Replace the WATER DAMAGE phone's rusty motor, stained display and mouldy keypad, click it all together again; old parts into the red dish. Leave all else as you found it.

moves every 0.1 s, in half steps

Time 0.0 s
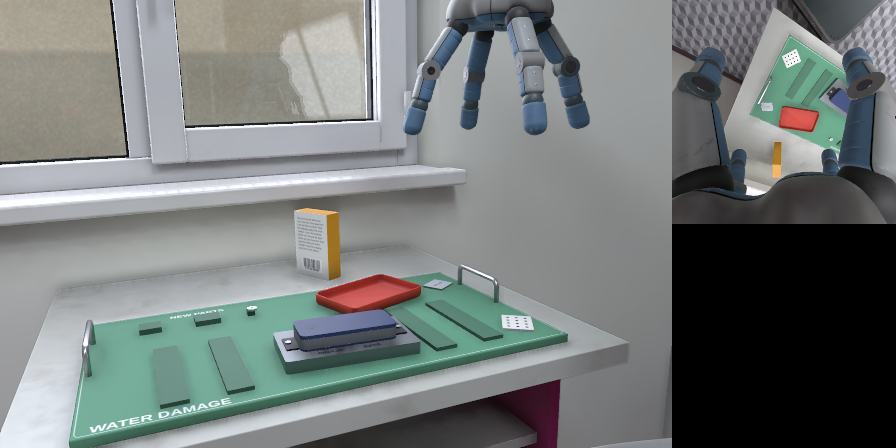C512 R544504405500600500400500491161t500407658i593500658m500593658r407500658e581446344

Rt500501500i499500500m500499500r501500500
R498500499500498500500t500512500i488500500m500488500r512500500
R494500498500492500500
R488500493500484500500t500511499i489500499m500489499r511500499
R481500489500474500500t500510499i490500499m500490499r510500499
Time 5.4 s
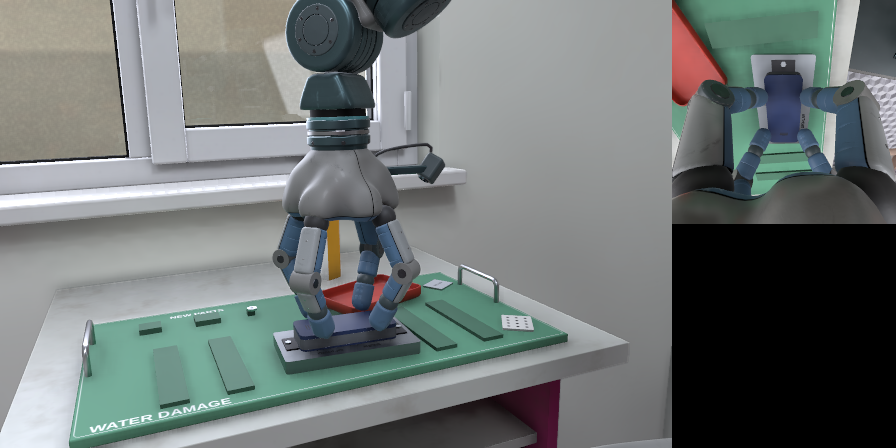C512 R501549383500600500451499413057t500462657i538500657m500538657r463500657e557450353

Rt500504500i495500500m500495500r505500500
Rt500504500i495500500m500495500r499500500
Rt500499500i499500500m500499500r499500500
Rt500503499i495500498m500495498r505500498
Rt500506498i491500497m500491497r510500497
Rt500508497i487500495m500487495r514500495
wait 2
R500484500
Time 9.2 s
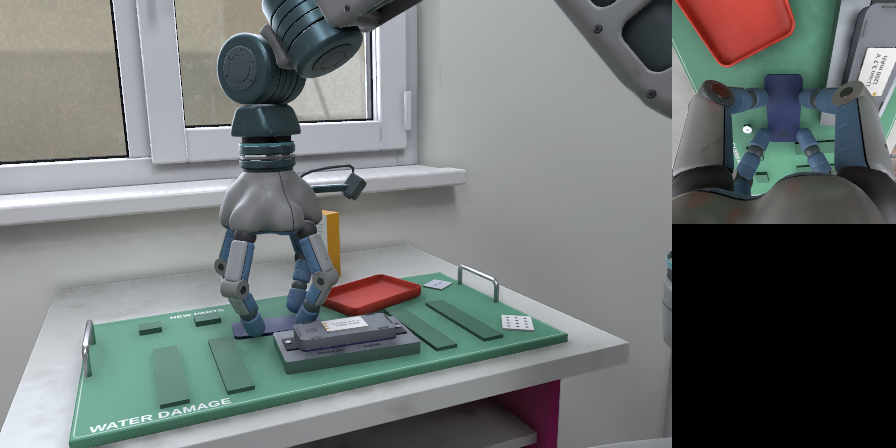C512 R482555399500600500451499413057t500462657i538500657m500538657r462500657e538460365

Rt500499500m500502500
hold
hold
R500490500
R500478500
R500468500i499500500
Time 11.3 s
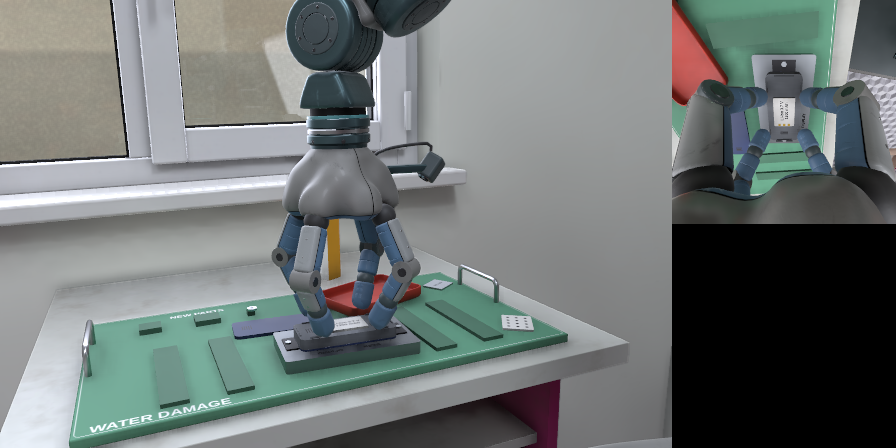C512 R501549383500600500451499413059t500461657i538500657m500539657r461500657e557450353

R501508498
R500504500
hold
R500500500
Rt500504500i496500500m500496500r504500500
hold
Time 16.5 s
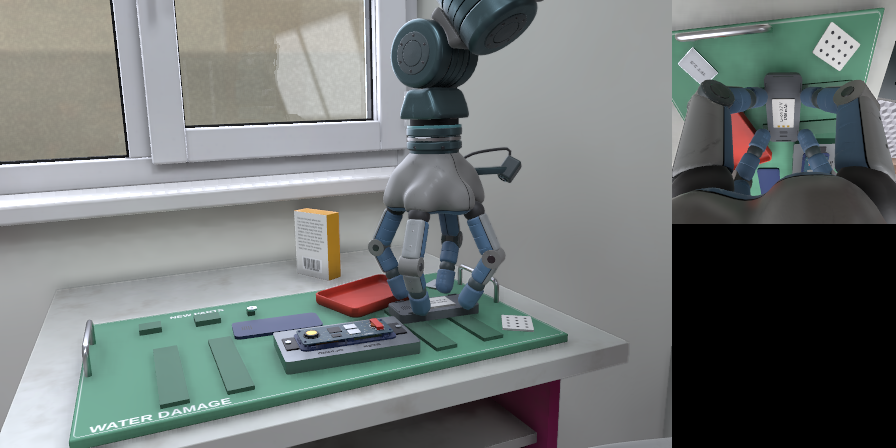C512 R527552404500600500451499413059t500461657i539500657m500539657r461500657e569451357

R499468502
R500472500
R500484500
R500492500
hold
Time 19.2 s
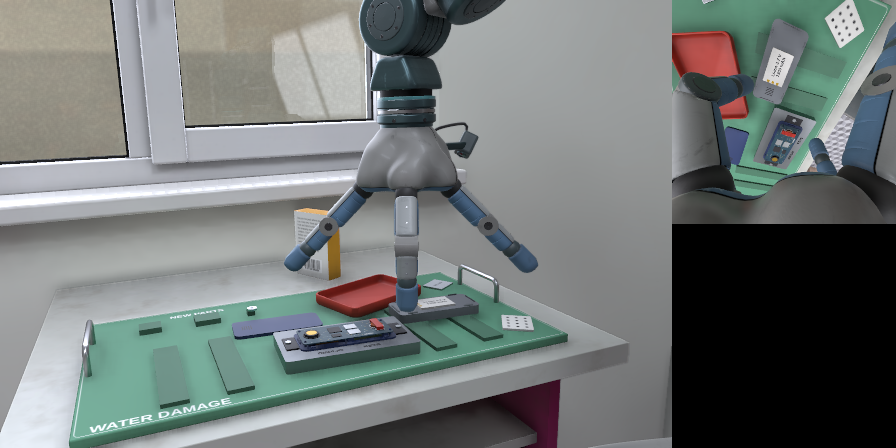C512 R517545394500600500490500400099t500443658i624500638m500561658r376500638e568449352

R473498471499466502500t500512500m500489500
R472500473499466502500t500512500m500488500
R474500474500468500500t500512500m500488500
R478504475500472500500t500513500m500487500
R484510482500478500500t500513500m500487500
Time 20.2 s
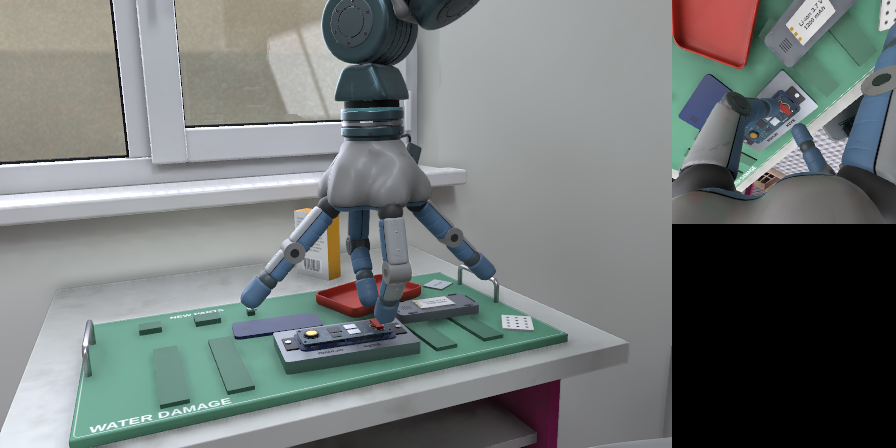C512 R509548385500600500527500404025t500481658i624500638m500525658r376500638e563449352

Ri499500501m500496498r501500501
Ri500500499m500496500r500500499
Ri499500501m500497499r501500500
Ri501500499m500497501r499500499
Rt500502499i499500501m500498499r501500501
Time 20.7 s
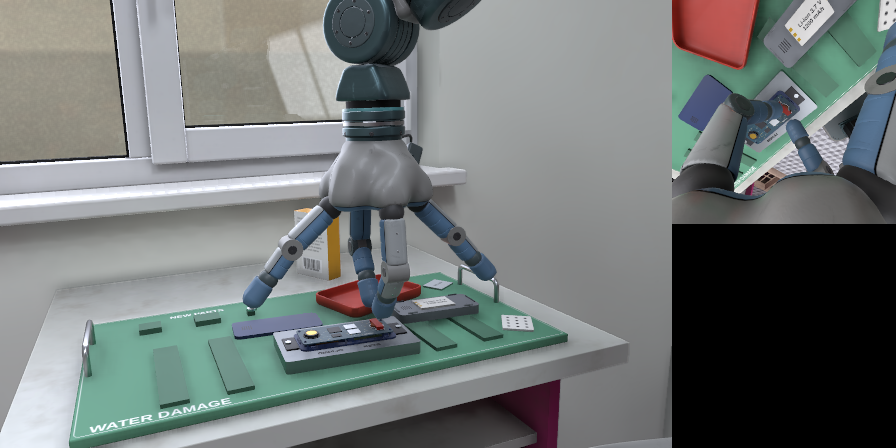C512 R509548385500600500527500404013t500484657i624500638m500516657r376500638e564449351

Rt500499500i500500499m500501500r499500500
Rt500501500i498500502m500498499r502500502
Ri496500503r504500504
Rr505500504
Ri495500504
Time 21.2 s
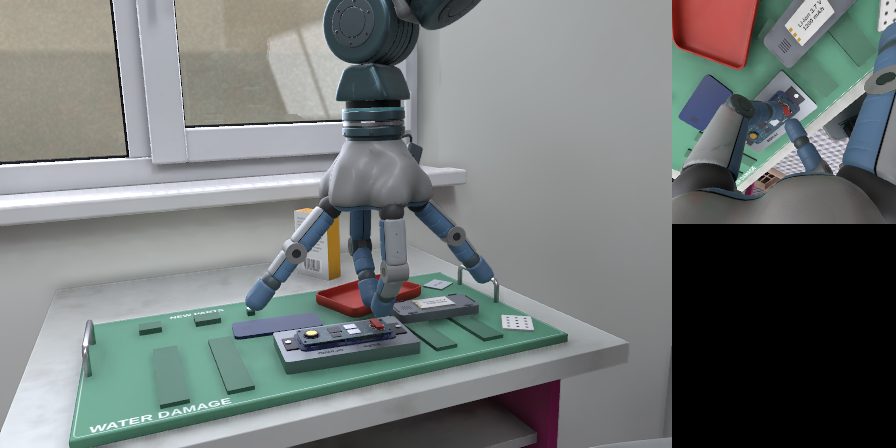C512 R509548385500600500527500404010t500486657i620500642m500515656r380500642e564449351

Rt500499500i504500497m500501501r496500497
R500502500
R500510500
R499516502t500499501
R499514502
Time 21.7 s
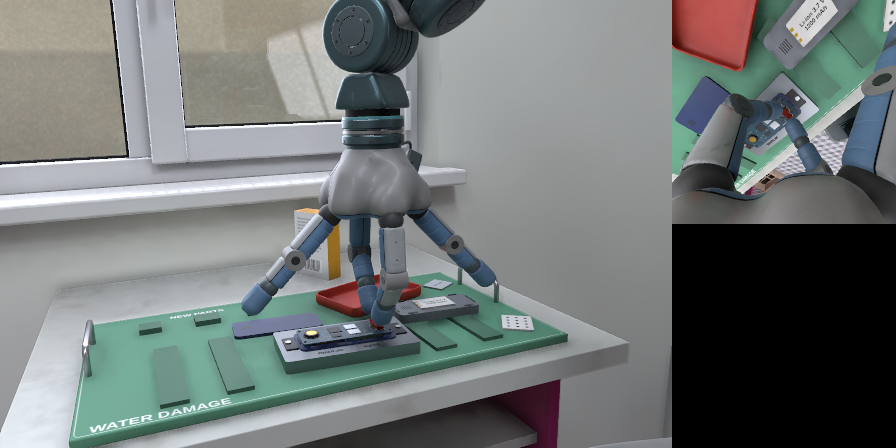C512 R509550386500600500527500404013t500484657i624500638m500516657r376500638e563449352

R500508500
R501504498
hold
R500500500
Rt500506499m500496500
hold
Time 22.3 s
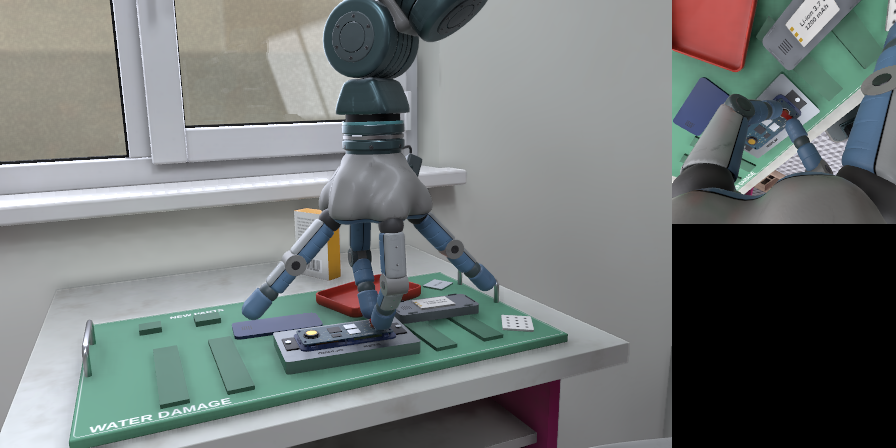C512 R509551385500600500527500404012t500485658i624500638m500515657r376500638e562450352

Rm500496500
Rt500504500m500495500
Rt500499500
Rt500501499m500499499
Rt500504497i499500501m500494496r502500501
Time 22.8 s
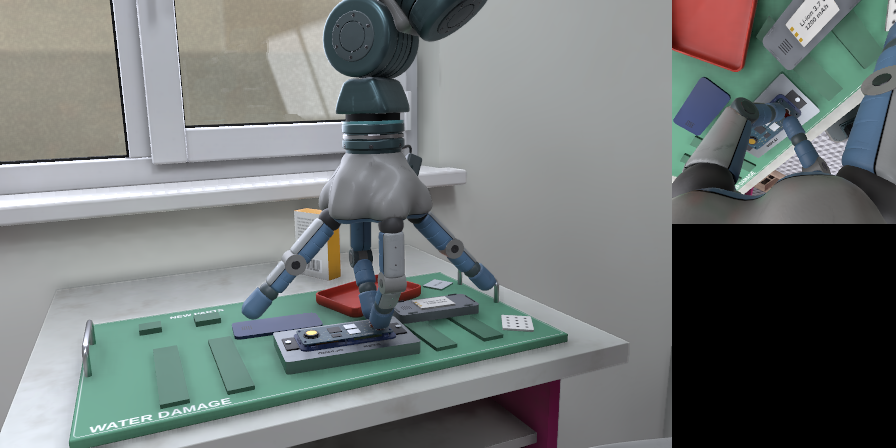C512 R509550385500600500527500404004t500488657i624500638m500511658r376500638e562450352

Rt500507496i495500504m500490493r505500504
Rt500508496i493500506m500488493r507500506
Ri493500506r507500505
Ri493500505r507500505
Ri493500505r507500505
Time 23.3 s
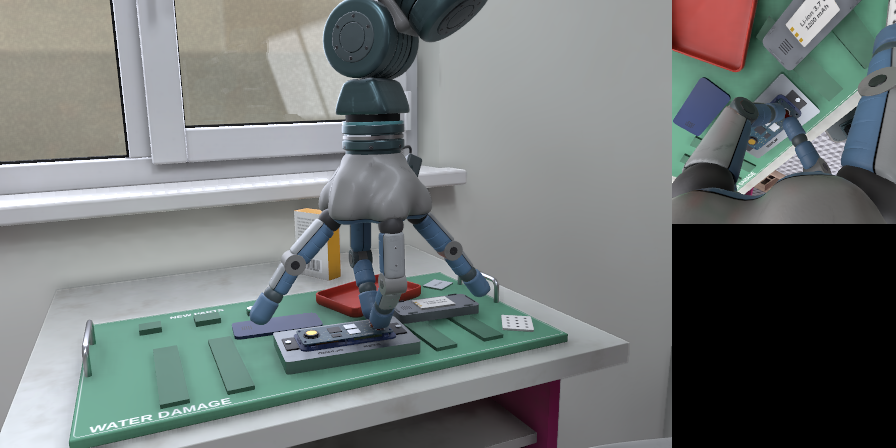C512 R509551385500600500527500404004t500489657i617500645m500512657r384500645e562450352

Ri493500505r507500505
R500498500i493500505r507500505
R500490500i493500505r507500505
R500482500i493500504r507500504
R500486500i494500503r508500504
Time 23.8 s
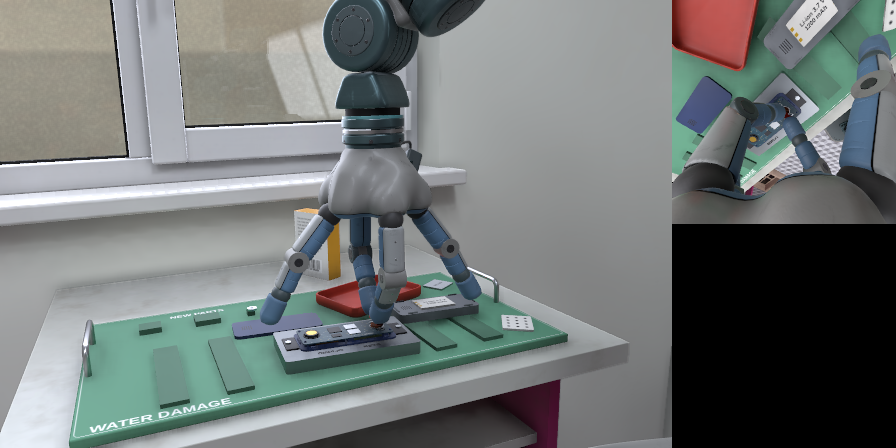C512 R509549385500600500527500404004t500489657i606500652m500512657r394500651e563449352

Rr507500504
Ri495500502r506500503
Ri495500503
Rt500507496i495500502m500489494r503500501
R496498498t500506497i497500501m500491495
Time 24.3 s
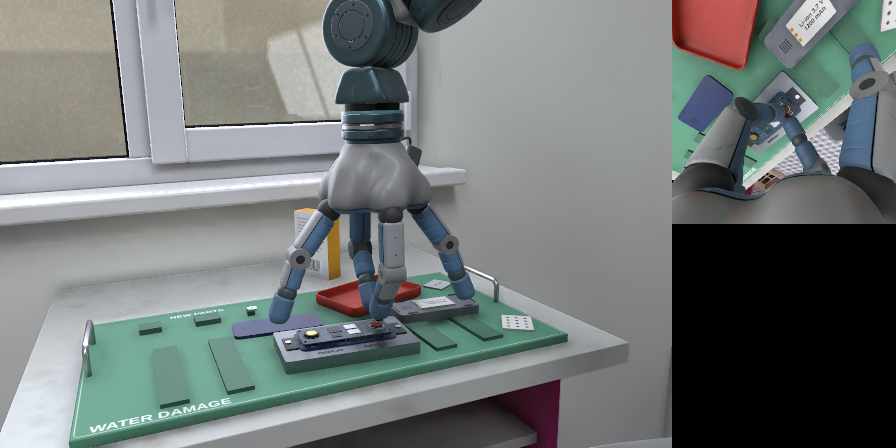C512 R509548385500600500527500404004t500489657i599500655m500512657r402500655e563449352

R488496497t500505498i501500500m500493497r499500499
R476494494t500504498i505500498m500494497r495500498
R467492490t500503499i507500496m500495498r492500496
R454490487i508500496m500495498r491500496
R447492486t500502499i508500495m500496498r492500496e466514507
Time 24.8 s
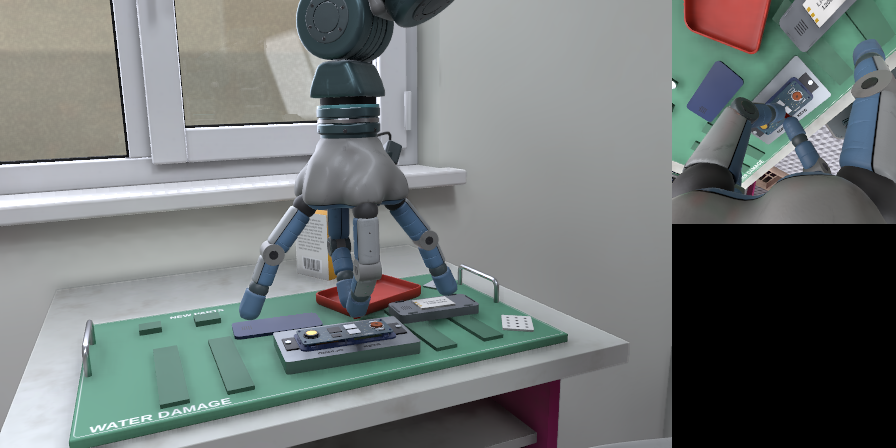C512 R501546383500600500527500404004t500489657i604500653m500512658r396500653e559450352

R457506488i507500496r493500496
R477518492i506500496r495500496
R488520497m500497498r495500497
R496516500i504500497r496500497
R500510500r497500498
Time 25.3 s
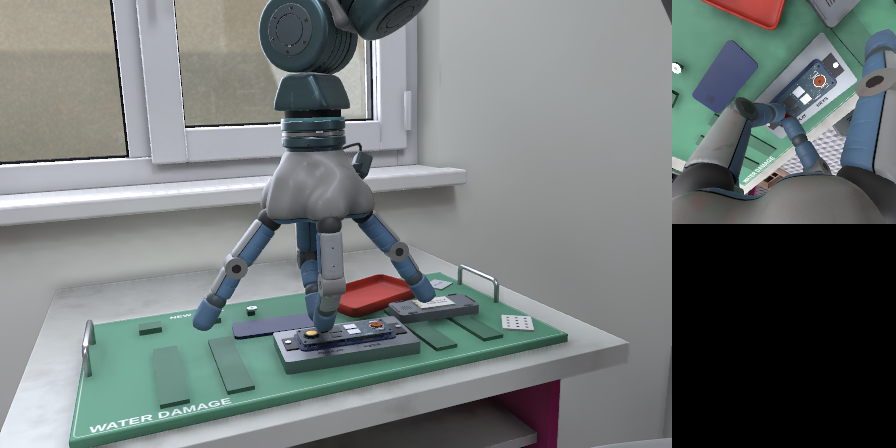C512 R495550382500600500526500404004t500489657i612500648m500512657r387500647e553452354

R500508500i502500498r497500498
Ri502500499r495500496
hold
Ri501500499
Ri501500499
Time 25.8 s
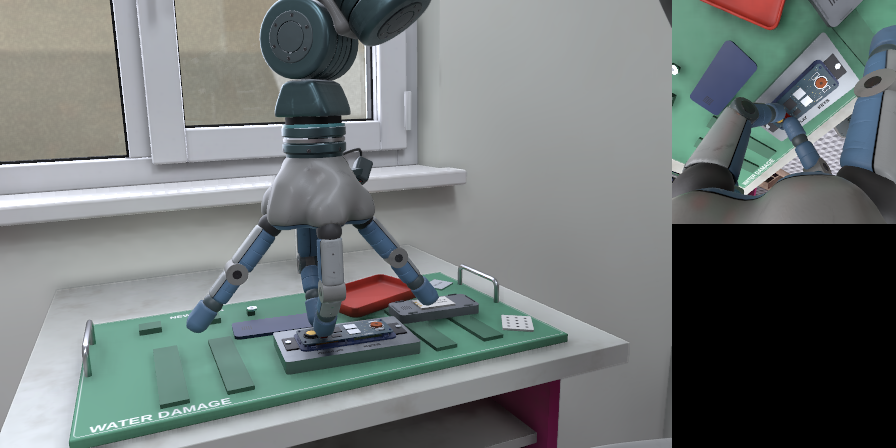C512 R495551382500600500527500404004t500489657i615500646m500512657r382500643e553452354

Ri502500498
Ri501500500
Rt500501500i501500500m500498499r499500499
Rt500499500i503500498m500500499r497500497
Rt500496500i506500495m500503500r495500496
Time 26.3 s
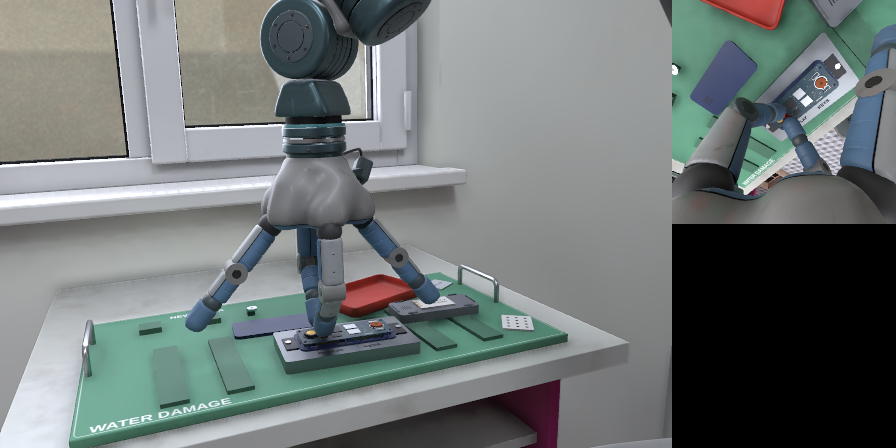C512 R495551382500600500527500404004t500489657i617500644m500512657r381500642e553452354

Rt500495500i506500495m500504500r495500496
Ri505500495
hold
hold
hold
R502496501
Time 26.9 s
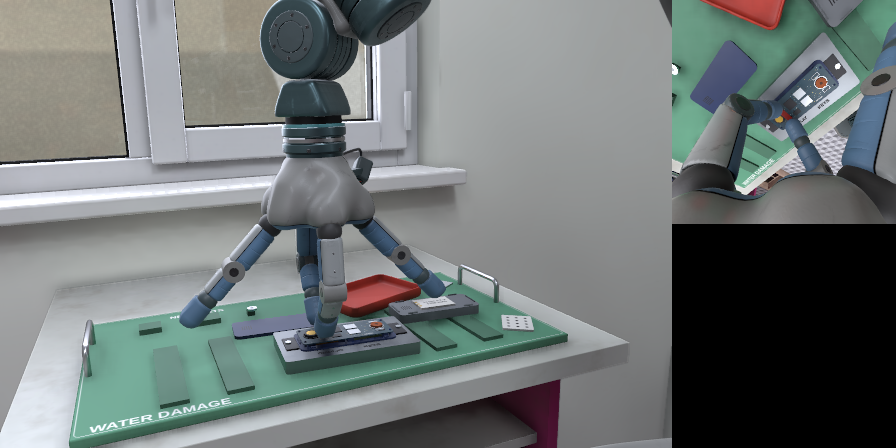C512 R495551382500600500527500404013t500484657i624500639m500516657r376500638e553452354

R502492501
R500482500
R500476500
R500480500
R500488500
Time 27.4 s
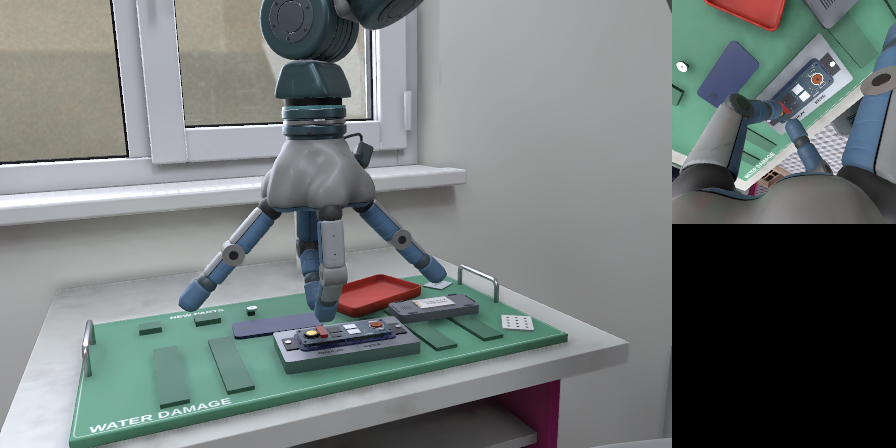C512 R495546382499600500527500404013t500484657i624500638m500516657r376500638e555451353

hold
hold
hold
Rt500496502m500504502
Rt500478507m500522507
Rt500451507m500550507
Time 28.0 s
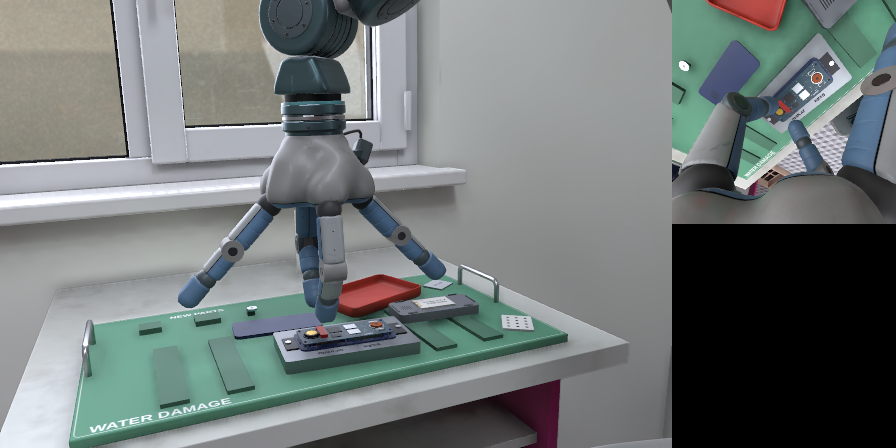C512 R495546382500600500527500404036t500471662i624500638m500526661r376500638e555451353

Rt500439501m500567500
Rt500446494m500559494
Rt500467492
hold
hold
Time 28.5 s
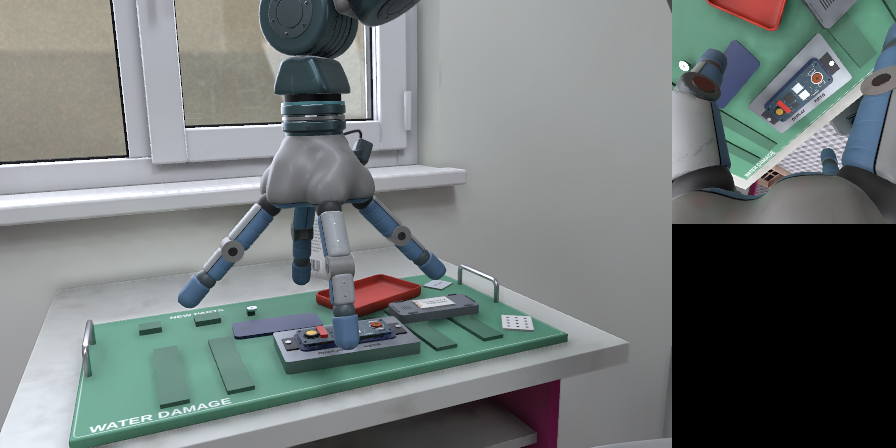C512 R495546382500600500527500404161t500408658i624500638m500592658r376500638e555451353

hold
R502500501500504500500t500512500m500489500
R504498502498510499500
R508498501498516499500t500511500m500489500
R510498502500524500500t500511499m500490499
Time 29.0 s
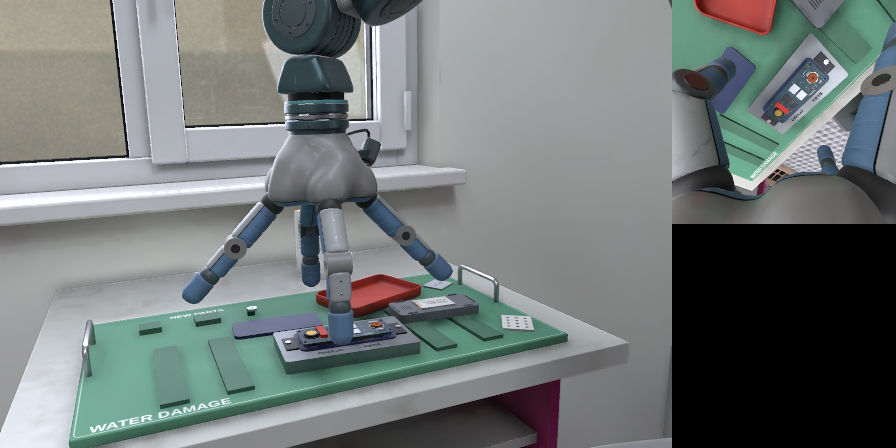C512 R496545382500600499518499402143t500420658i624500638m500581658r376500638e555451353

R516498503500534500500t500511500m500490500
R518498503500540500500t500511500m500489500
R519496506500544500500t500512500m500489500
R519494506500548500500t500512500m500489500
R522496505500550500500t500511500m500489500
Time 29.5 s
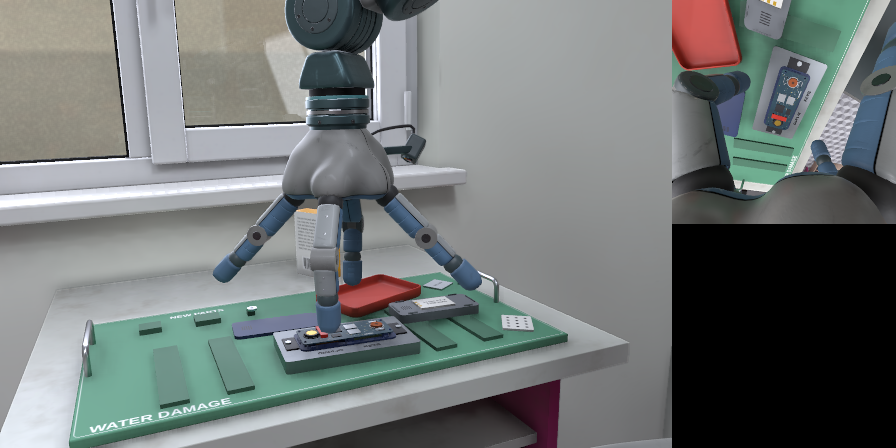C512 R501545383499600499477499403108t500439658i624500638m500566658r376500638e559450352

R522498505500548500500t500512500m500489500
R521498507498548499500t500512500m500489500
R521498507498548499500t500512497m500489499
R521500507500546500500t500512486m500488499
R520502504501544498500t500511480m500488493
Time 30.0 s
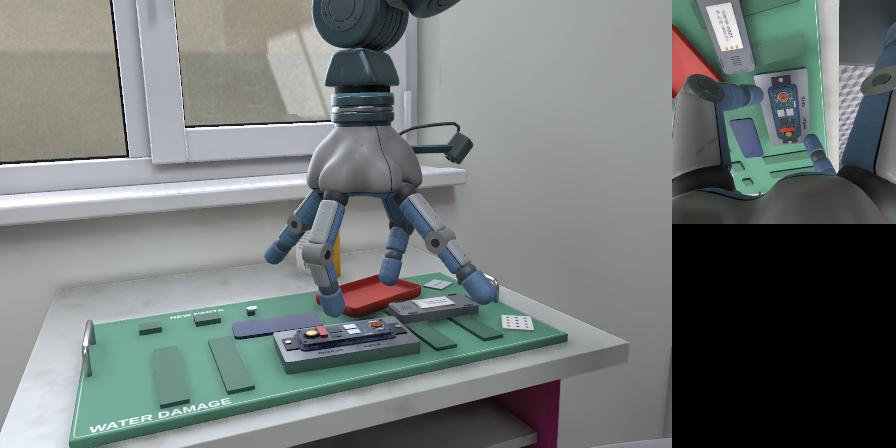C512 R507544385499600500437499423073t500458650i624500638m500550657r376500638e563449351

R516508503501536498500t500512475m500488486
R512512503500526500500t500511482m500487473
R506512502500514500500t500511490m500488476
R502512501t500510497m500489483
Rt500513499m500490492
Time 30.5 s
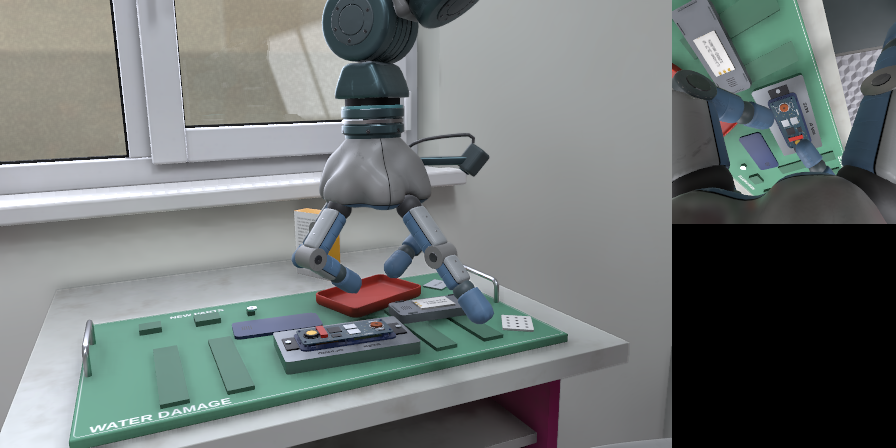C512 R509547385500600500425500434037t500475628i624500638m500531629r376500638e564449351

Rt500506499m500491497
Rt500506500m500487499
Rt500501499m500498499
R500500500t500502499i498500502m500500499r502500502
Rt500501500i500500499m500499500r500500499
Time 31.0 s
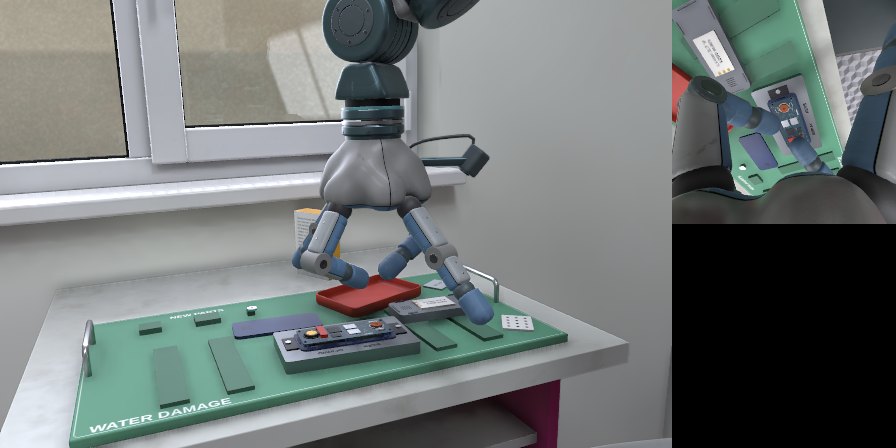C512 R509547385500600500425500434022t500482627i623500639m500523627r377500639e564449351

Rt500501500i499500501m500497499r501500501
Ri498500501r502500502
Rt500501500i501500499m500496500r499500499
Ri500500499m500499500r499500499
R500506500i502500498m500500501
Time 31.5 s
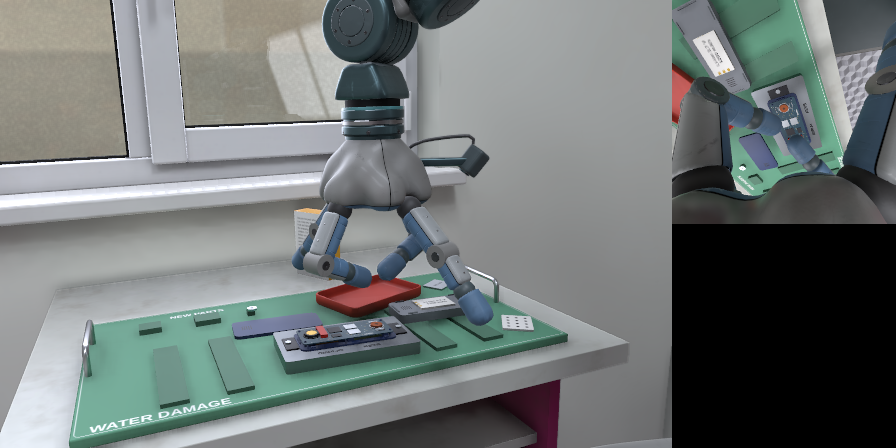C512 R509547385500600500425500434016t500484627i623500639m500519627r377500639e564449351

R501514498i501500500m500499500
R501522498i501500499
R500528500i500500501m500499500r501500500
R500528500i498500502r502500502
R500526500r503500502
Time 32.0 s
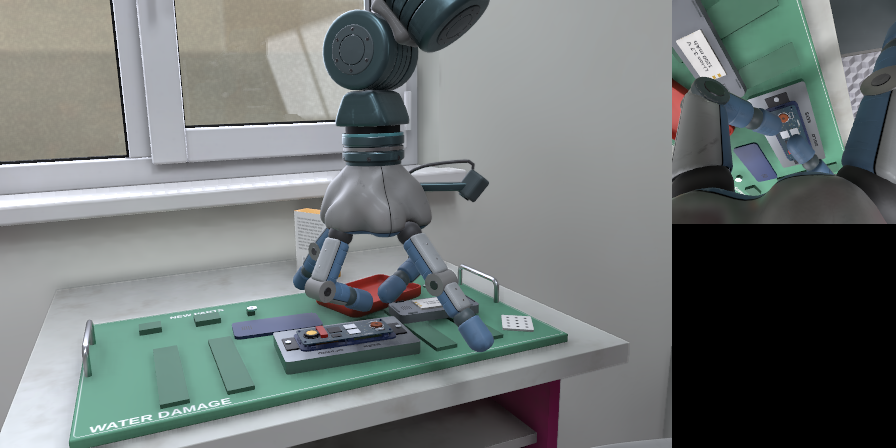C512 R509554385500600500425500434015t500484627i623500639m500518627r377500639e561450353

R500522500r503500502
R500520500r502500502
R500516500
R500510500
hold
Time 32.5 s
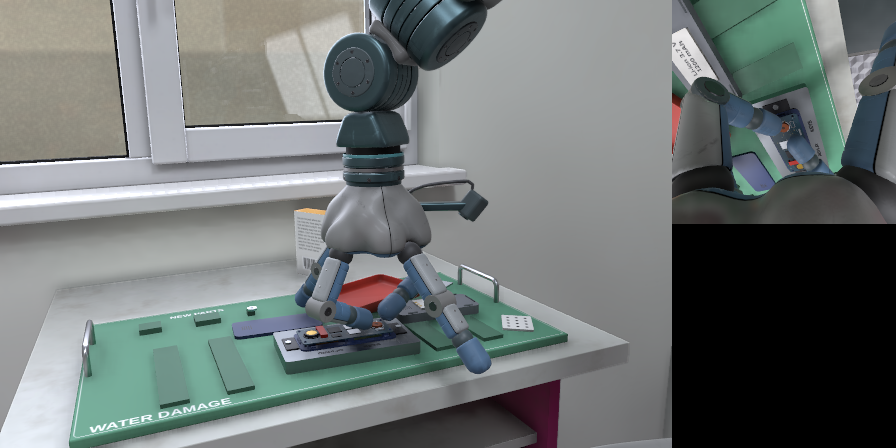C512 R509558385500600500425500434015t500484627i622500640m500518627r380500641e559451354

Rr499500499
Rt500505500i502500498m500495500r496500496
hold
Rt500505500
Rt500505500m500495500r499500499
Rt500505500m500495500
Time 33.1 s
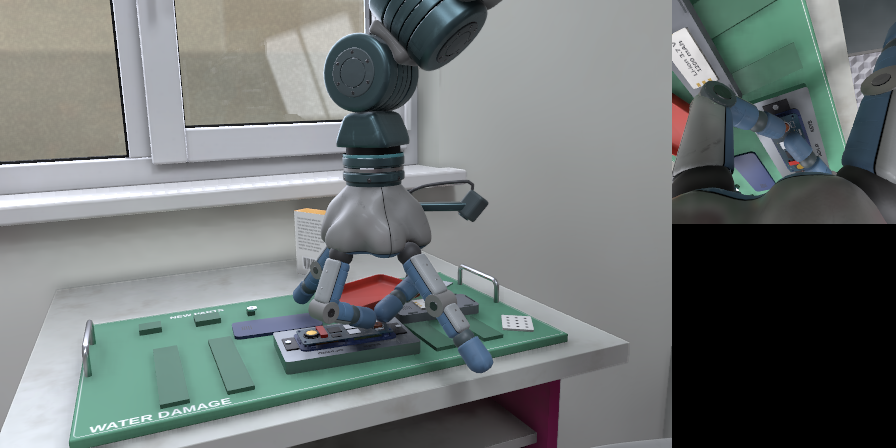C512 R509558385500600500425500434004t500490627i624500638m500513627r376500638e559451354

Rt500505500
Rm500495500
Rt500500499m500499500
Rt500501499i499500501r502500501
Rm500499499r502500502
Ri498500501r503500502
Ri499500501m500499499
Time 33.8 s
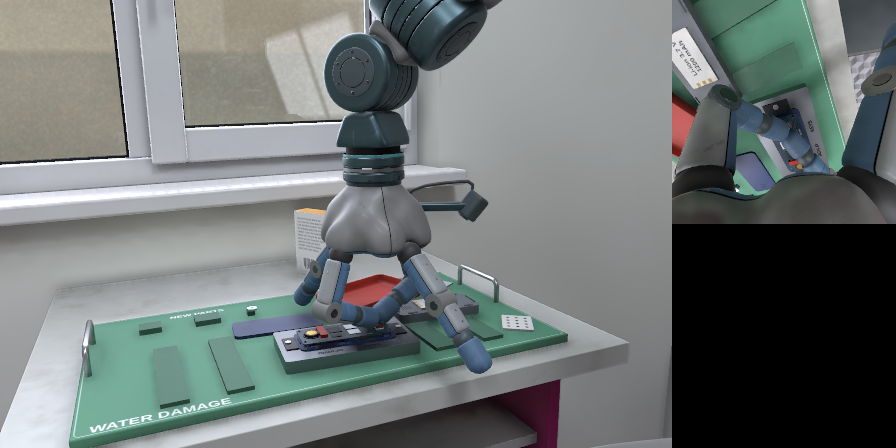C512 R509558385500600500425500434000t500493628i622500640m500509628r379500640e559451354

Rt500498500m500501500r501500500
Rt500493500i501500499m500505500r498500498
Rt500491500i502500499m500506500
Rm500506500r497500498
Rt500496500r499500500
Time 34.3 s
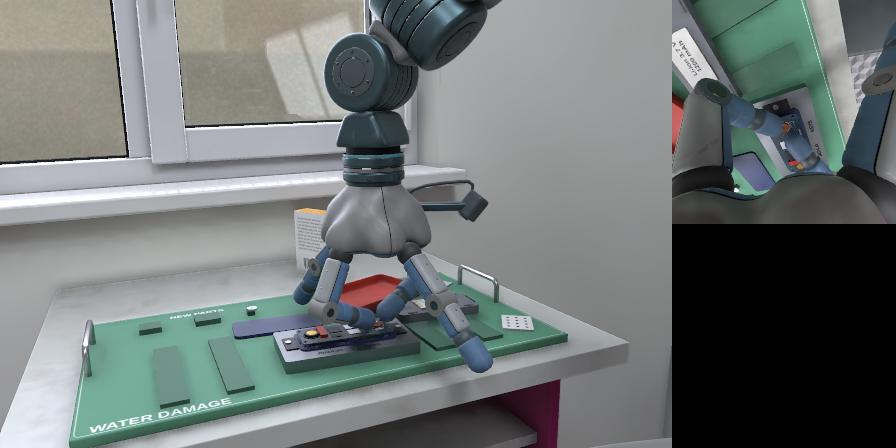C512 R509558385500600500425500434012t500485628i624500638m500515628r377500638e559451354

Rr499500499
hold
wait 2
R500496500
R500490500
R500488500
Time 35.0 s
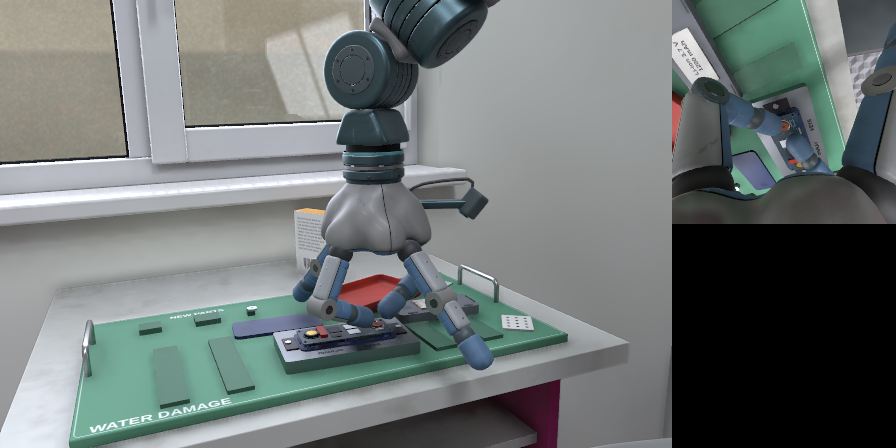C512 R509557385500600500425500434014t500484628i624500638m500516628r376500638e559451354

R500488500
R500492500
hold
hold
R500508500
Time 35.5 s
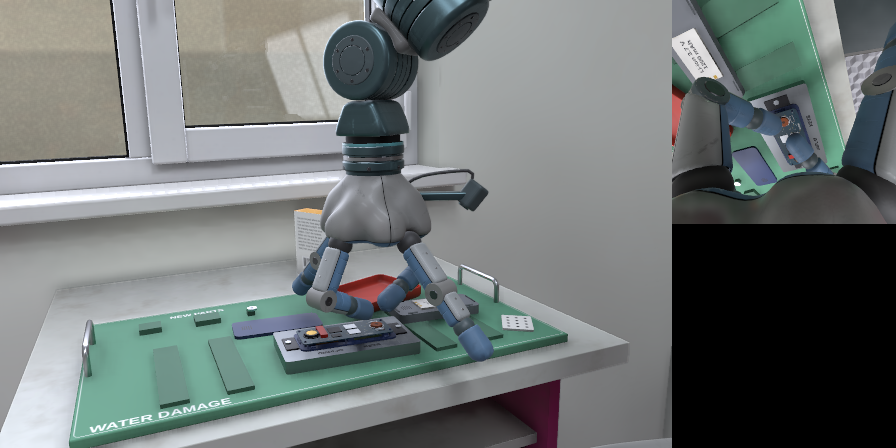C512 R509556385500600500425500434014t500484628i624500638m500516628r376500638e560450354

R503516499
R503514499
R500508500
hold
R500502500
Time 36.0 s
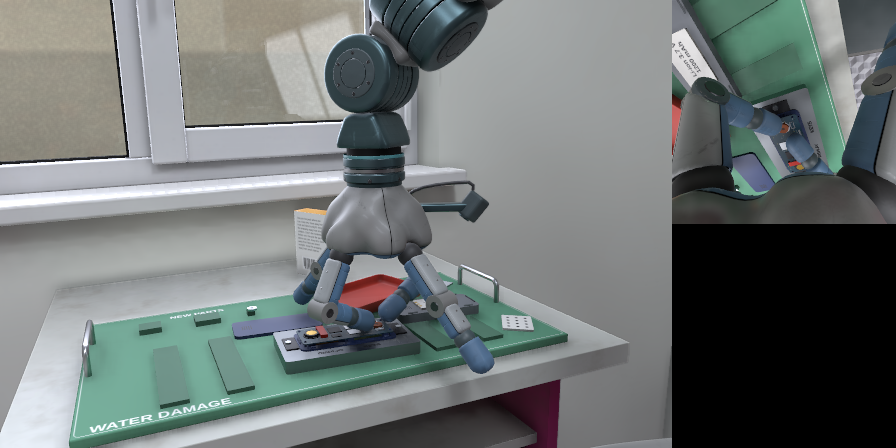C512 R509558385500600500425500434014t500484628i624500638m500516628r376500638e559451354

Rt500505500m500495500
R500500500
Rt500505500m500495500
Rt500505500m500495500
Rt500505500m500495500
